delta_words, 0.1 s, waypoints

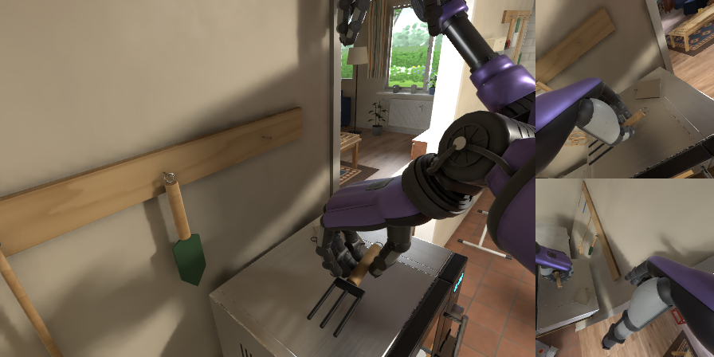R 296 -3 775, 0 100 0, -100 0 2, 168, tips 26 -19 216, 37 182 218, 7 183 219, -22 184 213, -49 181 180. L 161 420 476, -1 99 11, 69 8 -72, 18, tips 26 -57 218, 36 -102 219, 7 -100 219, -22 -97 213, -49 -99 191. Camera 501, -4 42 91, 100 9 0

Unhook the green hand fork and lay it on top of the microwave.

R right 0 tipaway 0 L right 5 down 16 near 9 tipnear 4 cw 4 close 14t502483495i500510497m500505498r500501500
